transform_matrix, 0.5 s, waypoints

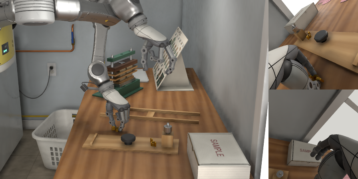R 703 -298 301, 0 0 -100, 86 -51 0, 66, tips 12 10 134, 26 92 136, 7 92 135, -11 44 71. L 563 -121 16, 0 0 -100, -80 60 0, 4, tips 16 -37 134, 17 -66 135, 7 -47 78, -11 -44 69. Base. Camera 606 -1577 639, 2 95 -31, 100 -2 0
right matrix: 0.508 0.861 0.000 0.703 0.861 -0.508 0.000 -0.298 0.000 0.000 -1.000 0.301; gripper: 0.066; thumb: 0.012 0.010 0.134; index: 0.026 0.092 0.136; middle: 0.007 0.092 0.135; ring: -0.011 0.044 0.071
left matrix: -0.595 -0.804 -0.001 0.563 -0.804 0.595 -0.001 -0.121 0.001 0.000 -1.000 0.016; gripper: 0.004; thumb: 0.016 -0.037 0.134; index: 0.017 -0.066 0.135; middle: 0.007 -0.047 0.078; ring: -0.011 -0.044 0.069
base: 0.000 0.000 0.000

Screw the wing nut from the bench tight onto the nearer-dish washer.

right matrix: 0.508 0.861 0.000 0.703 0.861 -0.508 -0.001 -0.298 -0.001 0.001 -1.000 0.301
left matrix: -0.575 -0.818 -0.002 0.566 -0.818 0.575 0.000 -0.109 0.001 0.002 -1.000 0.045; gripper: 0.000; thumb: 0.016 -0.042 0.133; index: 0.017 -0.062 0.134; middle: 0.007 -0.047 0.072; ring: -0.011 -0.044 0.064
